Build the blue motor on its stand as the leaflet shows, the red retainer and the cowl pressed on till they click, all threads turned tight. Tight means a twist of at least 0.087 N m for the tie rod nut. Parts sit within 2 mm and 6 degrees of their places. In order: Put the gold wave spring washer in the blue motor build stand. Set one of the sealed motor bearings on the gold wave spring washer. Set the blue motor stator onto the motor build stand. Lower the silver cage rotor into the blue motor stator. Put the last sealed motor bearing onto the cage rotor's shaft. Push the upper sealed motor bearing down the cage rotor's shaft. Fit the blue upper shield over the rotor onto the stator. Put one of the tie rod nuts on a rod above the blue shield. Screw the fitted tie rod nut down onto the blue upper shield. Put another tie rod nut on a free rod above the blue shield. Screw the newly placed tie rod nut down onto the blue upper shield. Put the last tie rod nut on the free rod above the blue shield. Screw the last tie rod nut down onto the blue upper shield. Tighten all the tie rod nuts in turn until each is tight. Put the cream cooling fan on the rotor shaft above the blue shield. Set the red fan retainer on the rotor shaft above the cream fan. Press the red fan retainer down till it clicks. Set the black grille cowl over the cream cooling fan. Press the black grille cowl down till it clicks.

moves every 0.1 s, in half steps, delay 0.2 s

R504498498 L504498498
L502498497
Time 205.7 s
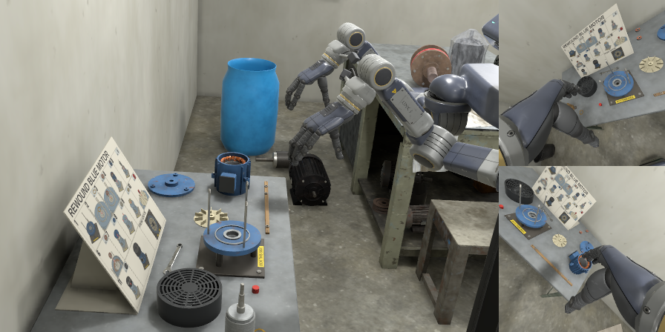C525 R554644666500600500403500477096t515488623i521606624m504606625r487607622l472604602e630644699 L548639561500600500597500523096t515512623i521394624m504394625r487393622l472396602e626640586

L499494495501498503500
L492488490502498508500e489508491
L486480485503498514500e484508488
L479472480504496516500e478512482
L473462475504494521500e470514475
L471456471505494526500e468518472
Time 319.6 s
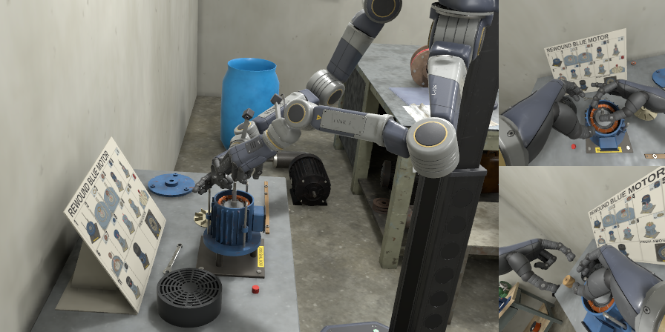C525 R501665578536521409407500463022t515526624i521563625m504564625r482645598l461624584e567633677 L504658568490593536596500528066t515494625i524413626m506413626r490460565l479461559e597607508

R486444547
R484448551
R484460546
R491478530e493492519
hold
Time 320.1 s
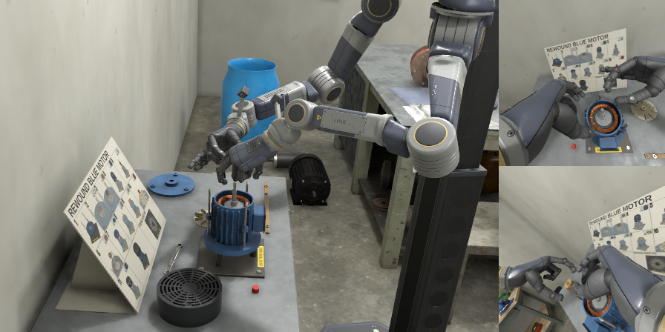C525 R497652588536521409407500464022t515526624i521563625m504564625r482645598l461624584e568633685 L504658569490593536596500528066t515494625i524413626m506413626r490460565l479461559e597607508

hold
R503498499
hold
hold
B501501498
B505502490
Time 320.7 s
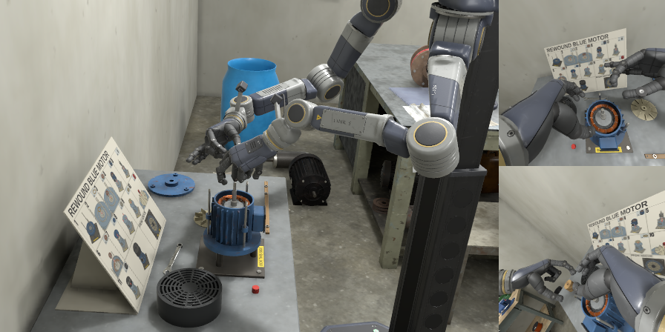C525 R496651590536521409407500463022t515526624i521563625m504564625r482645598l461624584e568632687 L504658568490593536596500528066t515494625i524413626m506413626r490460565l479461559e597607508

B510505479
B515507468
B520509458
B524511449
B528513441
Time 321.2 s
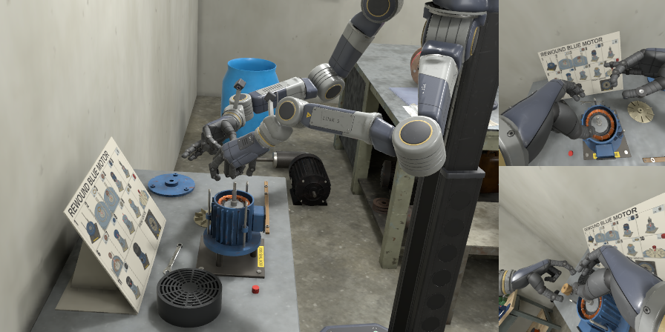C525 R491650596530521407405500469022t515526624i521563625m504564625r482645598l461624584e568632688 L498658574492593536598500522066t515494625i524413626m506413626r490460565l479461559e587607508

B531513434
B534514429
B535515425
B536515423
B537515423
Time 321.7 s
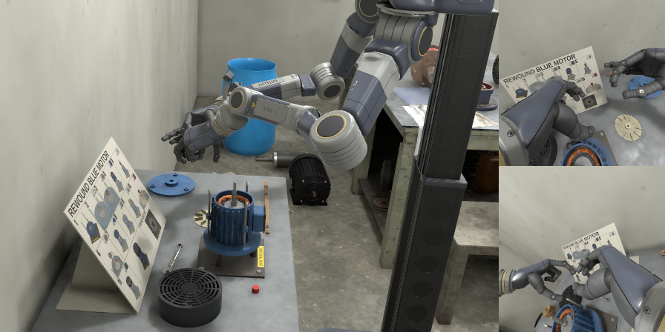C525 R476651616511521403401500489022t515526624i521563625m504564625r482645598l461624584e570632691 L478658593500593537600500502066t515494625i524413626m506413626r490460565l479461559e546607512

B536515424
B535514427
B532513431
B530513437
B526512444
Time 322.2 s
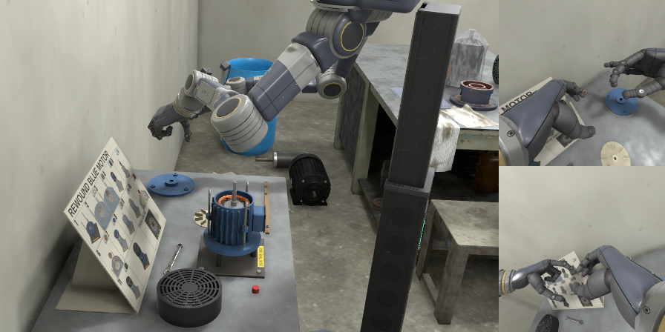C525 R460651654480521404402500521022t515526624i521563625m504564625r482645598l461624584e574632695 L455658631512593535595499470066t515494625i524413626m506413626r490460565l479461559e499607529

B522510453
B517508463
B513506473
B508504483
hold
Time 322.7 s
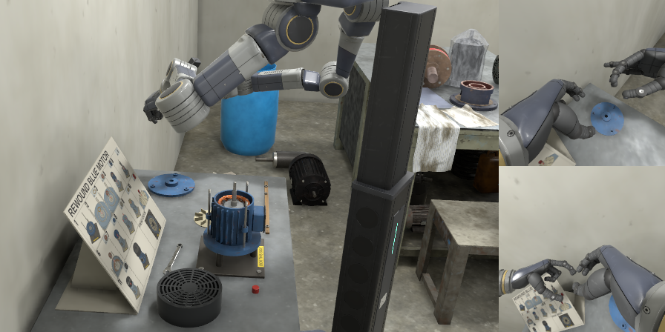C525 R458651679461521410408500540022t515526624i521563625m504564625r482645598l461624584e577632696 L448658658519593532587499452066t515494625i524413626m506413626r490460565l479461559e471607549

hold
B500500500
R503502499 L503502499
R499512502e496510502 L499512502e497510505
R499524502e498524503 L499524502e498524503
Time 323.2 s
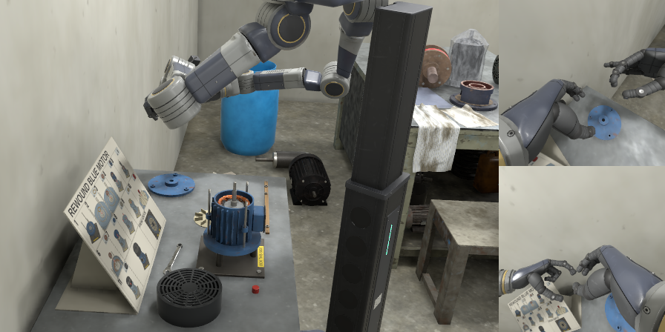C525 R458651682458521412410500543022t515526624i521563625m504564625r482645598l461624584e578632696 L448658662519593532586500449066t515494625i524413626m506413626r490460565l479461559e467607553

R502532501e499536502 L500534500e499534502
R503540499e497540501 L504540498e499540502
R504550498e497542498 L504548498e502546501
R504548498e496542500 L504548498e502546504
R503544499e496540500 L503546499e501544503
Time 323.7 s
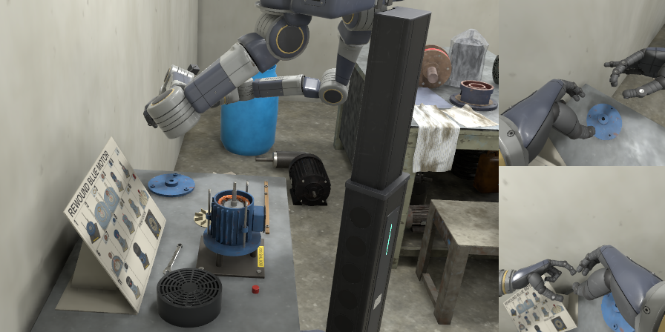C525 R458658683458521412410500543022t515526624i521563625m504564625r482645598l461624584e578639696 L447666662519593532586499449066t515494625i524413626m506413626r490460565l479461559e467614553

R503538499e497540501 L502540501e498540503
R503538499e499540502 L502538501e498538503
R503540499e498540503 L501538498e499540502
R503540499e496540502 L504540498e499542502
R503538499e497540501 L503540499e499540502
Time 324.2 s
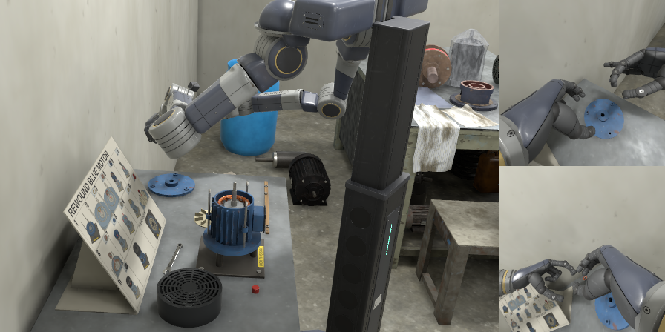C525 R458670683458521412410500543022t515526624i521563625m504564625r482645598l461624584e577650696 L447677662519593532586500449066t515494625i524413626m506413626r490460565l479461559e467626553

R503536499e497538501 L503536499e498538503
R501536498e496538502 L503536499e498538503
R503540499e496540502 L501540498e499540502
R503538499e499540502 L501538498e499540502
R503538499e497540501 L503538499e498540503
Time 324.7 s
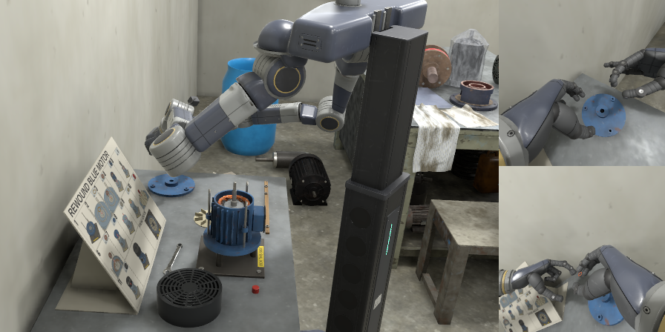C525 R458682683458521412410500543022t515526624i521563625m504564625r482645598l461624584e577662696 L448689662519593532586500449066t515494625i524413626m506413626r490460565l479461559e467638553

R503538499e497540501 L503538499e498540503
R503538499e496540502 L503538499e498540503
R503534499e498538503 L503534499e496538502
R501524498e500534504 L500524500e495530501
R501512498e500520504 L500512500e495518501
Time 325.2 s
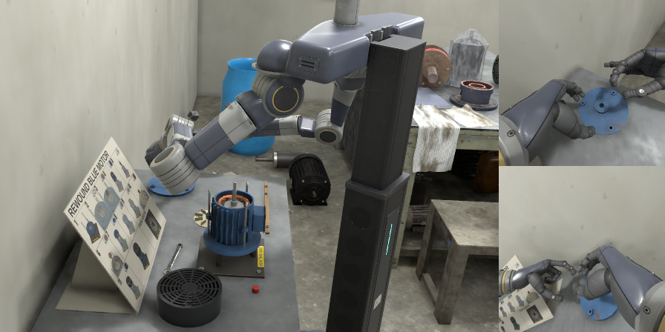C525 R458694683458521412410500543022t515526624i521563625m504564625r482645598l461624584e577673696 L448701662519593532586500449066t515494625i524413626m506413626r490460565l479461559e467649553

R503502499 L503502499
hold
hold
hold
hold
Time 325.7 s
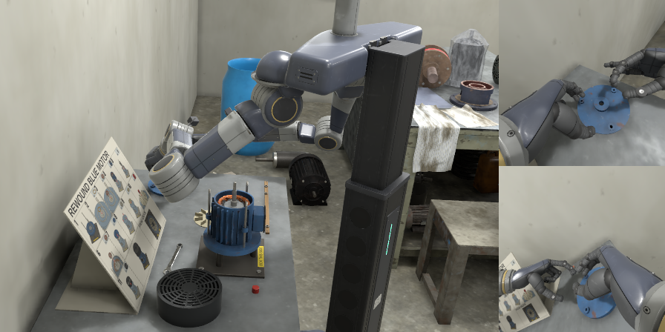C525 R458697683458521412410500543022t515526624i521563625m504564625r482645598l461624584e578678697 L448704662519593532586500449066t515494625i524413626m506413626r490460565l479461559e466653553

R498486520500498500500 L479500492497490501500t500493500i499507500m500508500
R495466539 L455498485493478503500t500490500i499511500m500510500
R487444548500496500500 L435498480492464505500t500490500m500505500
R485428552 L423498477491452504500t500497500m500504500e494506529
R503420553 L423498477489446503500t500502500i500501500m500501500e487500541
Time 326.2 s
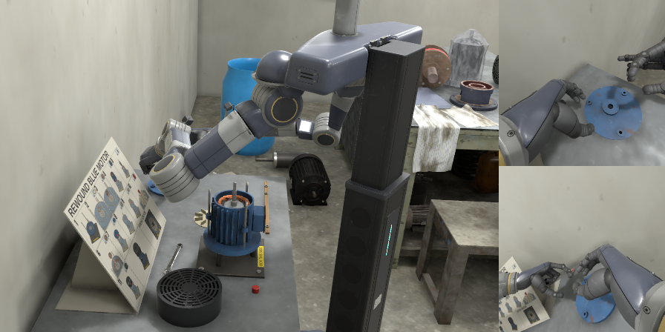C525 R457694687459521411409500542022t515526624i521563625m504564625r482645598l461624584e576676699 L442704660516594531590499456055t515489625i524419626m506419626r490460565l479461559e466654554

R525426552 L427498477489444503500t500494499i500504499m500506499r500499500l500500499e486500547
R537442539 L438498479489442503500t500498500i501500500m500501500r500500501l500499500e486498555
R535456523 L444496481490442501500t500492499i500503499m500504499r500499500e485494561
R520476510 L450498482491444499500t500501500i500498500m500499500r500500501l500500501e485492563
R506494501500500500500 L455504482491444499500e487490569
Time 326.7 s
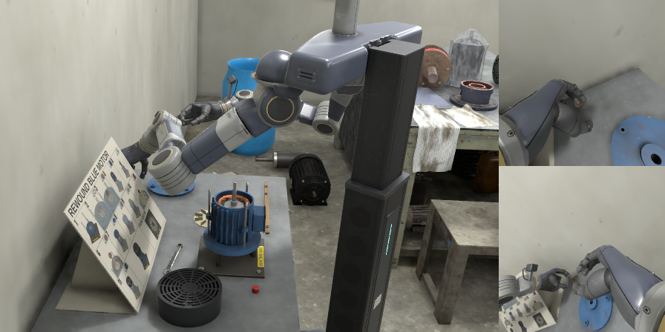C525 R461674701460521411409500541022t515526624i521563625m504564625r482645598l461624584e578669709 L420704654498597524599499510042t515482625i524425625m506424625r490460566l479461559e464654564

R501500498 L460508485490442497500e489486573
L464508486490444497500e492482577
L472510488491448495500
L477514491491454495500
L490520494493470496500
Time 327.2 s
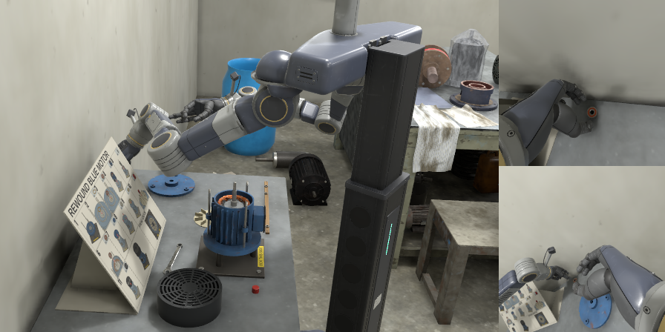C525 R462672702460521411409501541022t515526624i521563625m504564625r482645598l461624584e580669710 L408706649491599513580500560044t515482624i523424625m506424625r490460566l479461560e461651583

L498522496497486498500
L499518497
L501512498
hold
hold
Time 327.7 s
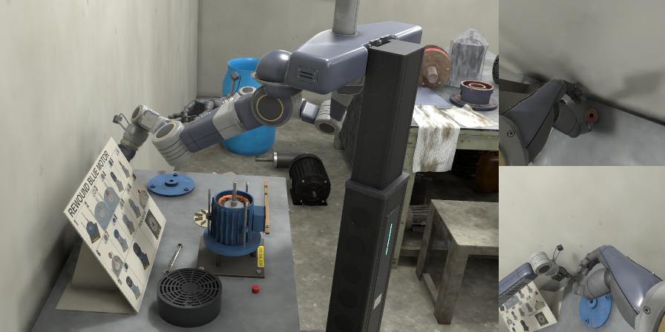C525 R462672702460521411409500541022t515526624i521563625m504564625r482645598l461624584e580669710 L405711648492599507566500575044t515483624i523424625m506424625r490460566l479461560e462650594

hold
L501500498
L501502498t500498500i500503500m500502500
L502520497t500491499m500503500r500500499l500500499
L503540495t500498500m500502500
L502544497t500490498i500504499m500504499
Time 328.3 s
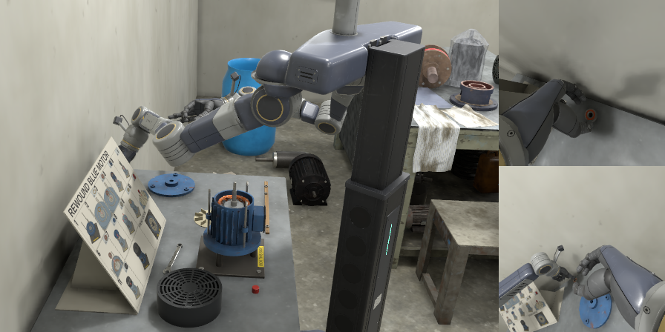C525 R462672702460521411409500541022t515526624i521563625m504564625r482645598l461624584e580669710 L405712648492599507567500574042t515482624i523425625m506425625r490460566l479461560e462650595

L501536498t500503500i501500500m501500500
L503520499i500499500m500499500l500500501
Li500498501m500498501r500500501
hold
hold
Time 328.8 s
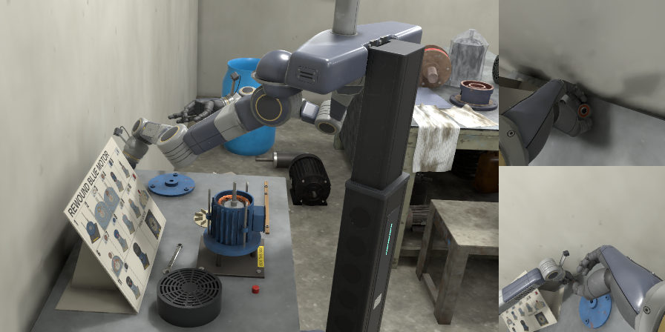C525 R462672702460521411409500541022t515526624i521563625m504564625r482645598l461624584e580669710 L405721648492599507567500574037t515479624i524427625m506427624r490460566l478461559e465653597

Lt500496501i500504500m500503501
Li500506500m500504501
Lt500495500m500504500
Lt500494500i500506500m500505500
Lt500494500i500506500m500505500
Lt500499500i500503500
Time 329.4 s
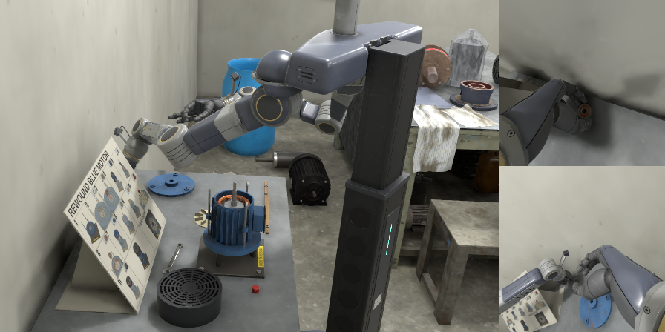C525 R462672702460521411409500541022t515526624i521563625m504564625r482645598l461624584e580669710 L405721648492599507567500574031t515476625i524431626m506430625r490460566l478461560e465653597

Lt500498499m500501500
Lt501490497i499505498m500503498r500500499l501500499
Lt501482495i499508497m500506497r500500497l501500497
Lt502478494i499511497m499508497
Lr500500497
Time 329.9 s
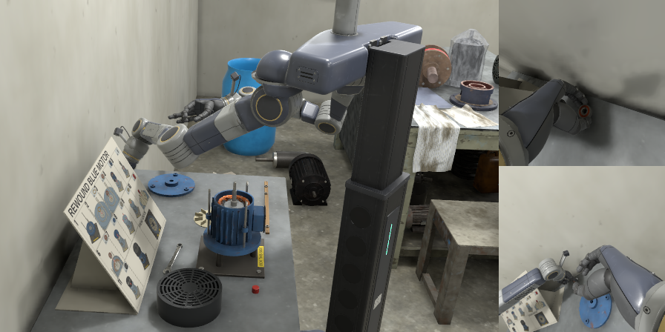C525 R462672702460521411409500541022t515526624i521563625m504564625r482645598l461624584e580669710 L405721648492599507567500574026t515475624i524434626m506432625r490460566l478461560e465653597

Li498511497r500500497l501499497
Lm500508498r500500497
Lr500500497
Lr500500497l500500498
hold
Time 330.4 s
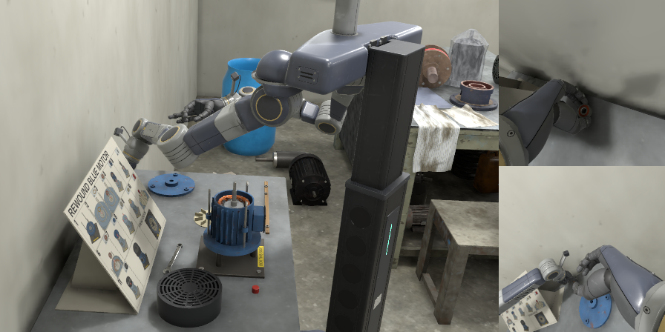C525 R462672702460521411409500541022t515526624i521563625m504564625r482645598l461624584e580669710 L405721648492599507567500574024t515472624i524434626m506433624r490460562l479460555e465653597

Lr500499497l500500498
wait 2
L501478498r500499499l500499499
L503454499500502500500e484484488
L511432504500516500500
L526422511500530500500r499499499l500499499
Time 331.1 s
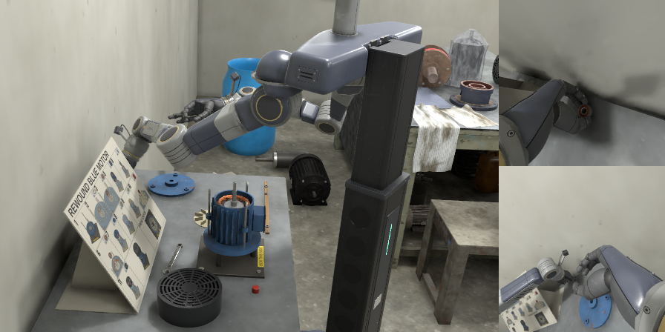C525 R462672702460521411409501541022t515526624i521563625m504564625r482645598l461624584e580669710 L405718648492599507567500574024t515473624i524434626m506433625r490459557l479460552e464652596

L546426520500540500500
L562434528500546500500
L574442532500548500500e492492470
L578444530501548498500e491488476
L577444527501550498500e491488476
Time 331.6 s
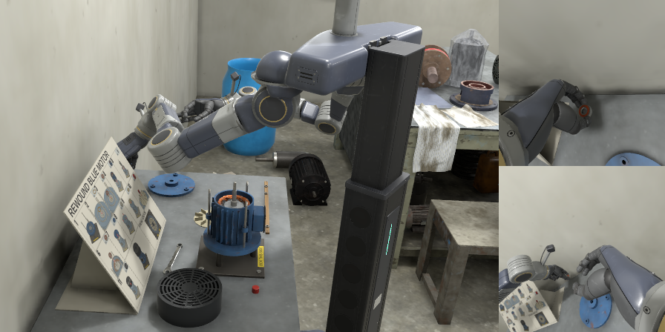C525 R462672702460521411409500541022t515526624i521563625m504564625r482645598l461624584e580669710 L415701652494599509585500552024t515473624i524434626m506433625r490458556l478458551e460650586

L574444524500552500500e492486479
L571446521500550500500e491484483
L565450520500546500500e490484489
L553458517500536500500e490484497
L538468514499524497500
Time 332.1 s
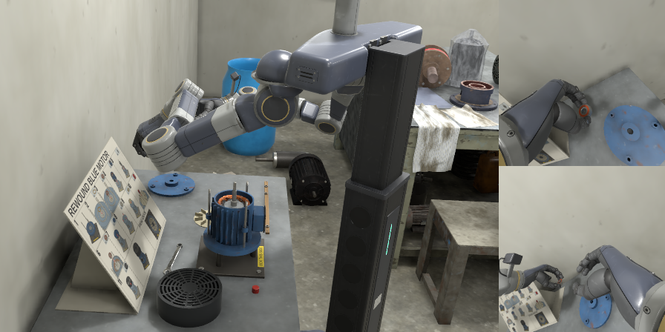C525 R462672702460521411409500541022t515526624i521563625m504564625r482645598l461624584e580669710 L437685661499599511600500503024t515473624i524434626m506433625r490458556l478458551e458647579

L521480508501512498500
hold
hold
hold
hold
hold
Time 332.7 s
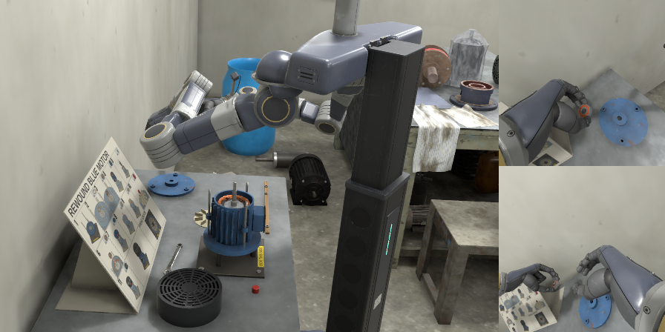C525 R462672702460521411409500541022t515526624i521563625m504564625r482645598l461624584e580669710 L444679663501599511599500487024t515473624i524434626m506433625r490458556l478458551e456644578

L499500497
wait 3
R503494499 L501494498
R503480499e499480502 L501482498e501482503
R501468498e499464502 L501468498e501468503
R502466497e497462501 L502466497e501464503
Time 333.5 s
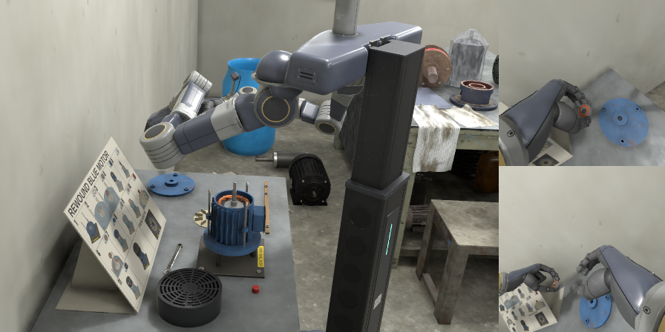C525 R462672702460521411409501541022t515526624i521563625m504564625r482645598l461624584e580669710 L443679663501599511599500487024t515473624i524434626m506433625r490458556l478458551e456644578

R502476497e498474499 L502476497e501474503
R501488498
hold
hold
hold
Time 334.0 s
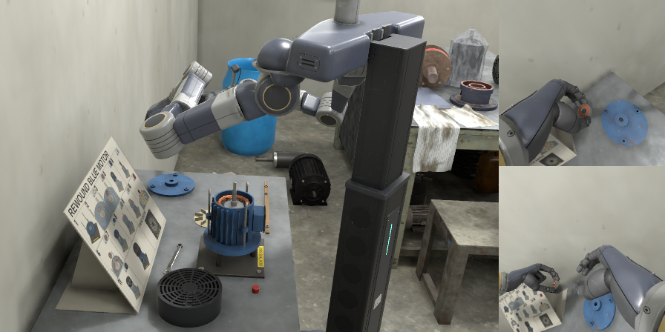C525 R462665702460521411409500541022t515526624i521563625m504564625r482645598l461624584e580662710 L443672663501599511599500487024t515473624i524434626m506433625r490458556l478458551e457637578

hold
B499500502
B495502509
B489504521
L503496495500500500500 B482506534
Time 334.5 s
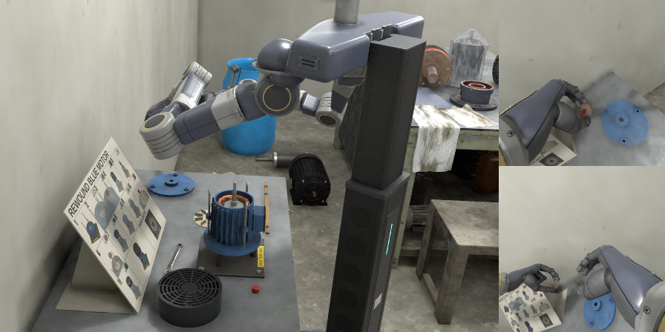C525 R462665702460521411409500541022t515526624i521563625m504564625r482645598l461624584e580662710 L443672663501599511599500487024t515473624i524434626m506433625r490458556l478458551e457637577

B475508546
B469509556
B465510565
R504498498 B462511570
B461511573
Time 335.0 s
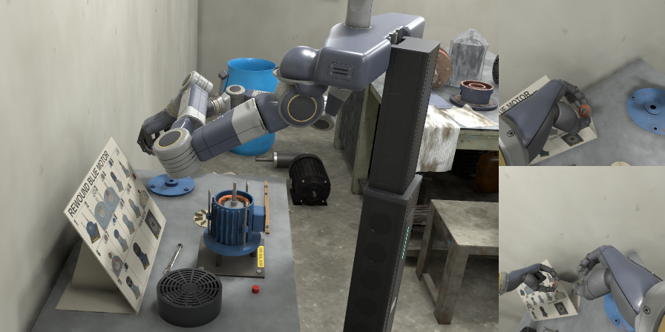C525 R456665671476521405403500525022t515526624i521563625m504564625r482645598l461624584e572662701 L444672630500599510600500504024t515473624i524434626m506433625r490458556l478458551e469637552

Lt503480494m500509497r500499499 B461511574
B461511572
B463510567
B467509561
B473508553
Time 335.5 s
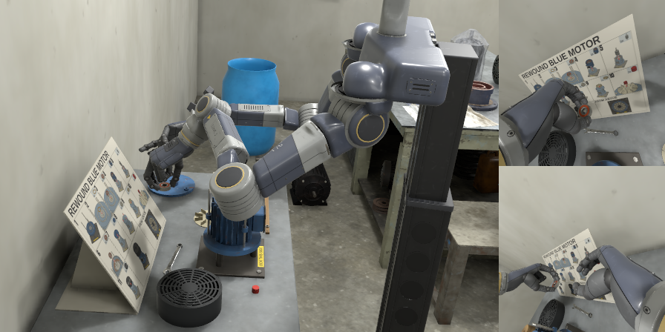C525 R457665625500521402400501500022t515526624i521563625m504564625r482645598l461624584e561662682 L456672582497599510596500529024t515473624i524434626m506433625r490457556l478458551e503637510

B479507542
B485505529
B491503516
hold
hold
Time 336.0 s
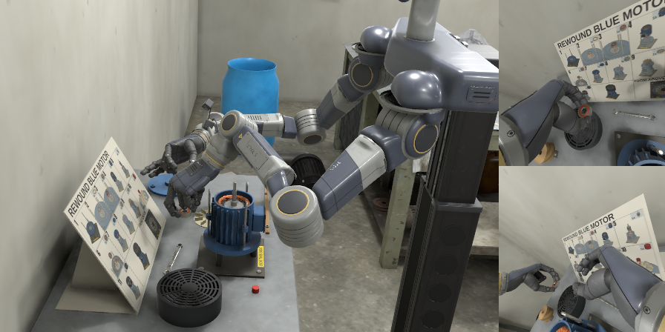C525 R466665591518521404402501481022t515526624i521563625m504564625r482645598l461624584e557662667 L473672549495599510589500547024t516473624i524434626m506433625r490457556l478458551e532637488

hold
hold
hold
hold
hold
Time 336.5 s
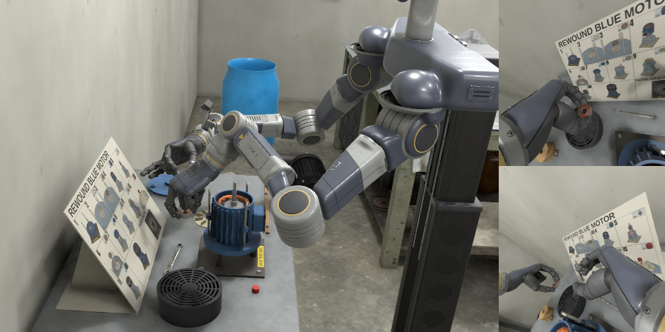C525 R466665592519521404402501481022t515526624i521563625m504564625r482645598l461624584e557662667 L473672549495599509588500547024t516473624i524434626m506433625r490457556l478458551e533637487

hold
hold
hold
L513486513500510500500
L526470530500522500500
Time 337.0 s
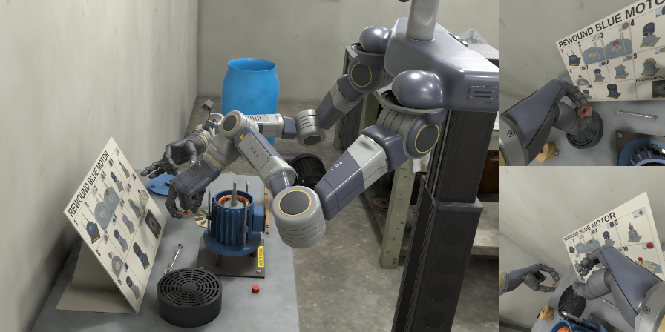C525 R466665591519521404402501481022t515526624i521563625m504564625r482645598l461624584e557662666 L473672549495599509588500547024t516473624i524434626m506433625r490457556l478458551e533637487

L539456544500532500500
L545448553500538500500
L553448560500540500500e481474508
L558450563500540500500e478474513
L563458566500542500500e480484521
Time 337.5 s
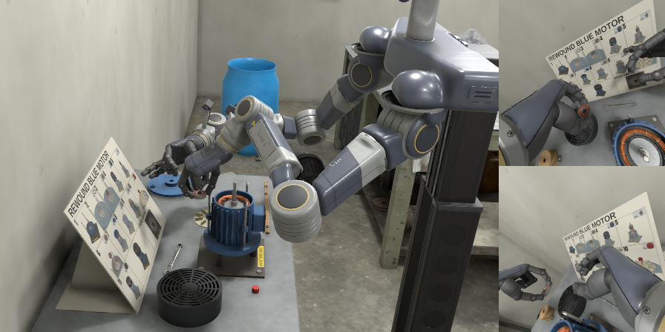C525 R466665591519521404402500481022t515526624i521563625m504564625r482645598l461624584e557662666 L481664558498599510597500526024t516473624i524434626m506433625r490457556l478458551e531635488

L566472565500542500500e483490520
L561494558501542498500e492498514
L552512545501540498500e501508505
L533522527502528501500e508514498
L515524509502514501500
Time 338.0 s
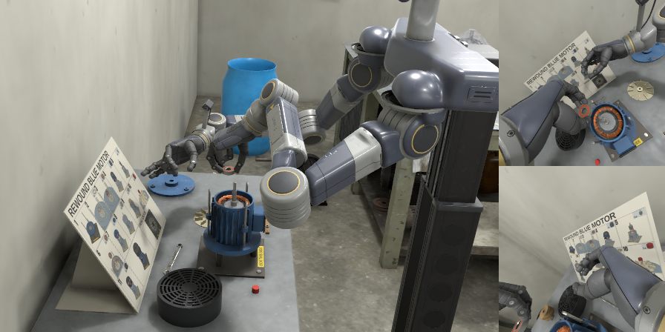C525 R466665592519521404402500481022t515526624i521563625m504564625r482645598l461624584e557662667 L498656577502600510598500483024t516473624i524434626m506433625r490457556l478458551e526630492

L504518500
L503510499
L503506499
hold
hold
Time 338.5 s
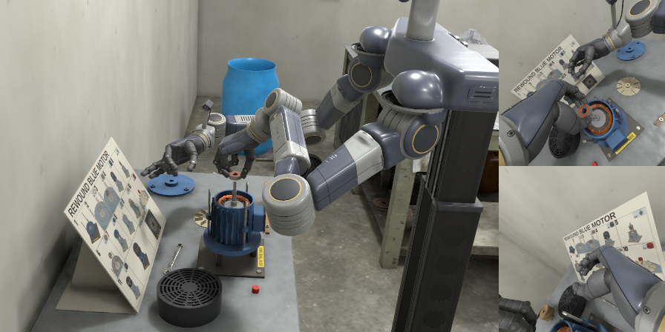C525 R466665591519521404402501481022t515526624i521563625m504564625r482645598l461624584e557662666 L501661579503599510596500473024t516473624i524434626m506433625r490457556l478458551e528633491

hold
L503504499
L503510499499500502500
L503514499498500503500
L503516499
L503518499
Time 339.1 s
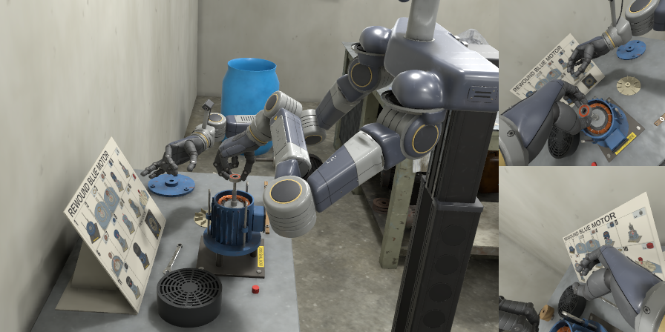C525 R466665592519521404402500481022t515526624i521563625m504564625r482645598l461624584e557662666 L501662579502599510596500473024t516473624i524434626m506433625r490457556l478458551e529634491

L503520499
L503520499
L503518499
L503514499
L502510501
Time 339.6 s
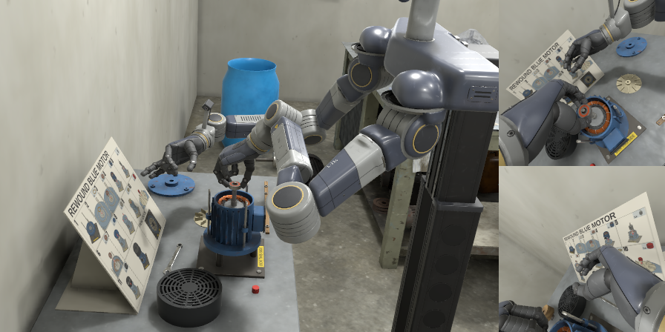C525 R466665592519521404402500481022t515526624i521563625m504564625r482645598l461624584e557662666 L502668579501600509596501473024t516473624i524434626m506433625r490457556l478458551e531637491

L503506499
L503504499
Lt501481494i498512496
hold
hold
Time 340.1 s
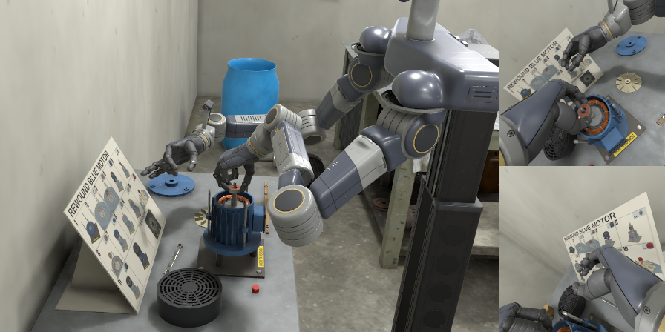C525 R466665592519521404402500481022t515526624i521563625m504564625r482645598l461624584e557662666 L502670579501600509596501473024t516473624i524434625m506433625r490457556l478458551e532639491

Lt501490498i499506499m500504499
Lt501500500i500500501m500500501
Lt500501500i500498500m500498500
Lt500502500i500497500m500497500
Lt500503499i500496499m500496499
Lt500504500i500495500m500495500r500501502l500501501
L503500499i500497500m500497500r500502506l501503503
Lm500499500r500501504l501502505
L501492498r500502504l500501503
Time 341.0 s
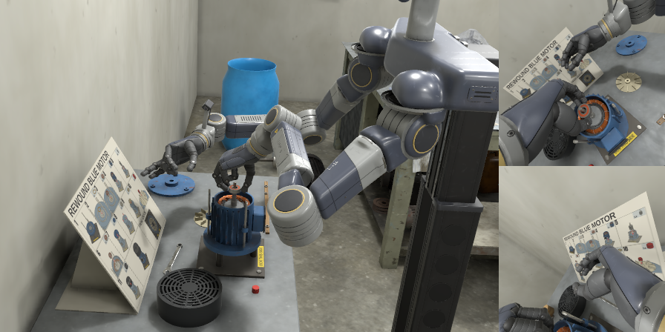C525 R466665592519521404402500481022t515526624i521563625m504564625r482645598l461624584e557662666 L502671579501600509596501473033t515477624i524429625m506428625r490457556l478458551e532639491

L501478498r500501505l500500502e492484498
L503476499l500500502
Lr500499503
Lr500500502
Ll501500502
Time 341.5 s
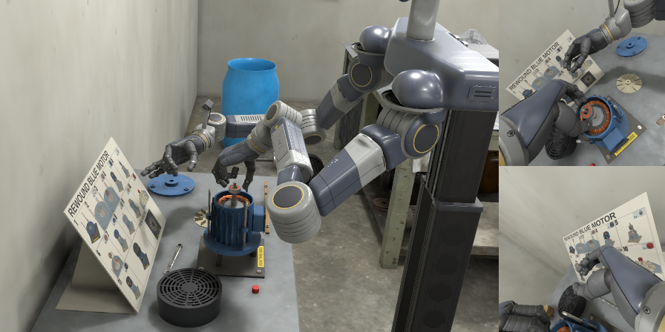C525 R466665592519521404402500481022t515526624i521563625m504564625r482645598l461624584e557662666 L502667579501600509596501473036t515479624i524428626m506427625r490460564l478461556e531637491

Lr500500501
L502498501t500491500i500509500m500508501l501500502
L502498501498500503500t500488500i500512500m500511501
L502498501495500504500i500506500m500511500l500500501
L502498501493500503500t500495500i500505500
L500498500493500503500t500499499i500503499m500502499
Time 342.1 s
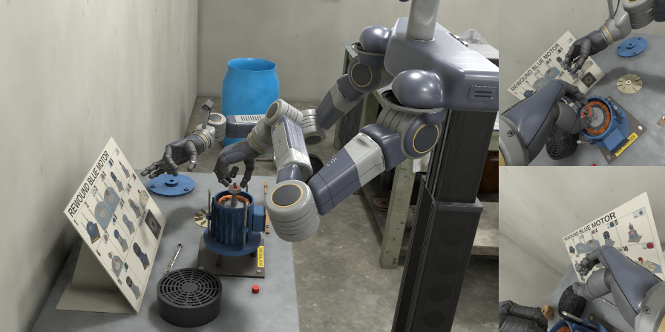C525 R466665591519521404402500481022t515526624i521563625m504564625r482645598l461624584e557662666 L502667579500600508596502473020t515471625i524437626m506435626r490460566l479461559e530636491

L500498500495500504500t500494498i499507499m500504499r500500499l500500499
L503498499496500502500t500497499i500502499m500502499r500500499l501500500
L503498499495500501500t500491498i499504499m500504499r500500498l500500499
L502498501495500501500t501486496i499506498m500506498r500500497l500500497
Lt499503501i500498501m500498501r500500501l500500501
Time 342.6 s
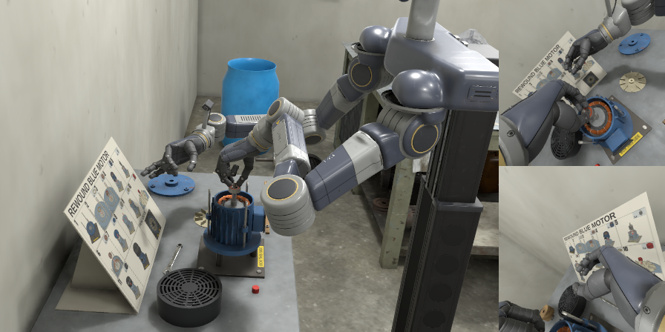C525 R466665592519521404402500481022t515526624i521563625m504564625r482645598l461624584e557662666 L501667579498600503596503473008t516464623i523442625m506442624r490460565l479461559e528635493

Lt499507502
Lt499508502i501494502m500495502r500500502l500500502
Lt500506501i501498500r500500501
Lt500501500
L503502499t500499500
